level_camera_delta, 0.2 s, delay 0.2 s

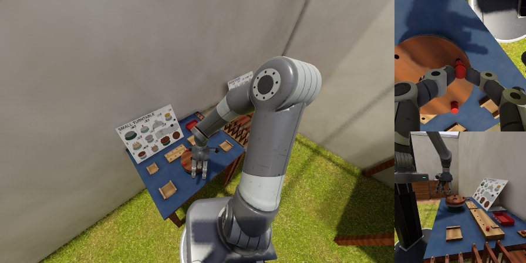R 19 750 395, 0 100 -5, -11 -5 -99, 10, tips 0 -18 175, 30 91 177, 0 15 177, -30 91 177. Base. Camera 1703, 0 75 66, 100 0 0

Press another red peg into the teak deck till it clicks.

R499501501498499500490t500511496i500501499m500481492r500501499 B500500500
